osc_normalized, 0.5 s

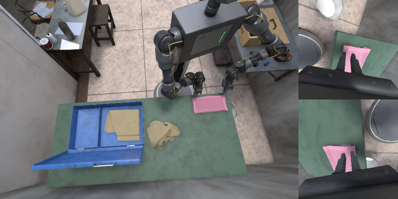R 272 -2 58, 40 -12 -91, -88 24 -42, 16. L 339 256 56, 46 -15 -87, 85 -22 49, 16. Base. Camera 594 -524 1333, -32 9 -94, 35 94 -3

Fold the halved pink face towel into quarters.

[0.204, -0.088, 0.223, 0.090, 0.300, 0.001, 0.71, 0.185, -0.115, 0.290, 0.111, 0.365, 0.004, 0.71, 0.000, 0.000, 0.000]
